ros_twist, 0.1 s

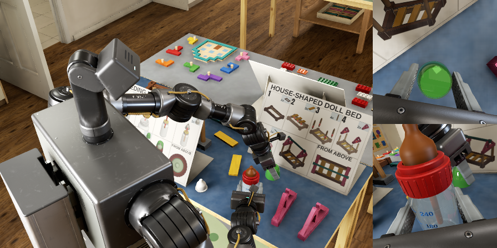R 566 21 72, 74 65 -19, 66 -75 0, 59. L 712 49 34, 34 -22 -91, -54 -84 0, 55. Base. Camera -191 -753 1197, 43 66 -61, 81 -58 -6

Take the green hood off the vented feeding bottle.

right_twist: {linear: {x: 0.000, y: 0.000, z: 0.000}, angular: {x: 0.00, y: 0.00, z: 0.00}}
right_gripper: {position: 0.045}
left_twist: {linear: {x: -0.003, y: 0.000, z: -0.017}, angular: {x: 0.00, y: 0.00, z: 0.00}}
left_gripper: {position: 0.044}
cmd_vel: {linear: {x: 0.000, y: 0.000}, angular: {z: 0.00}}
